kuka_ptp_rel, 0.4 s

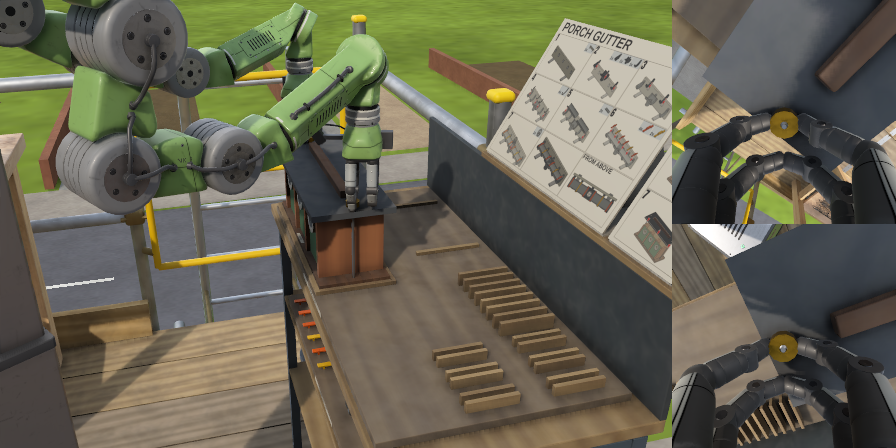R joints 2 -18 87 45 119 149 79, 499 -214 191, 0 0 -100, 78 62 0, 17, tips 18 -17 145, 18 17 145, -18 5 140, -18 -4 140. L joints -4 58 0 48 130 134 143, 693 153 191, 0 0 -100, -99 -15 0, 17, tips 19 16 145, 18 -17 145, -18 -5 140, -18 5 140. Torso joints 819. Base. Camera -339 -980 685, 64 64 -43, 70 -72 -2

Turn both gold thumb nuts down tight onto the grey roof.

R: PTP_REL {A1 0.31, A2 0.16, A3 -1.71, A4 2.46, A5 -2.14, A6 2.60, A7 8.68}
R: GRIP(2.4)
R: SET_thumb({thumb_x -0.2, thumb_y 0.2, thumb_z 0.9})
R: SET_index({index_x 0.0, index_y -1.0, index_z 0.4})
R: SET_middle({middle_x 0.0, middle_y 1.1, middle_z 4.5})
R: SET_ring({ring_x 0.0, ring_y -1.1, ring_z 4.5})
L: PTP_REL {A1 0.00, A2 0.81, A3 -0.04, A4 -1.76, A5 1.43, A6 -2.09, A7 -9.45}
L: GRIP(2.4)
L: SET_thumb({thumb_x -0.7, thumb_y 0.1, thumb_z 1.3})
L: SET_index({index_x 0.0, index_y -0.7, index_z 2.3})
L: SET_middle({middle_x 0.0, middle_y -2.1, middle_z 5.3})
L: SET_ring({ring_x 0.0, ring_y 0.8, ring_z 6.1})
